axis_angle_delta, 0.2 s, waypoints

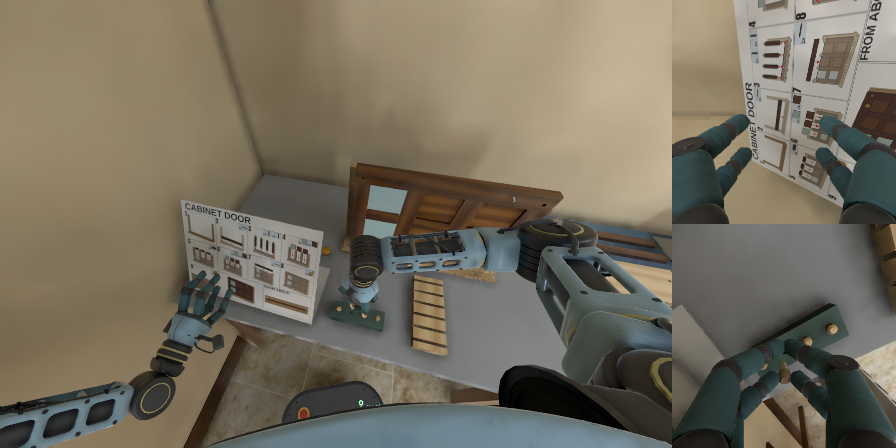R 353 -107 857, 0 0 -100, -79 -61 0, 0, tips 19 -6 131, 19 7 131, -19 14 131, -19 -12 131. L 412 247 936, 92 -38 0, 0 0 -100, 66, tips 18 41 131, 19 -41 131, -19 -41 131, -19 41 131. Base. Camera 129 -11 1464, 63 -10 -77, -16 -99 0

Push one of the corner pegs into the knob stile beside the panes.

right position: 0.5 0.0 0.0; rotation: -0.19 -0.98 0.00 1.4; thumb: 0.0 0.2 -0.1; index: 0.0 -0.3 -0.1; middle: 0.0 -0.6 -0.2; ring: 0.0 0.6 -0.2
left position: 0.0 0.0 0.0; rotation: 1.00 -0.01 0.04 0.1; gripper: 6.6; thumb: 0.0 0.0 0.0; index: 0.0 0.0 0.0; middle: 0.0 -0.1 0.0; ring: 0.0 0.0 0.0
base: 0.0 0.0 0.0
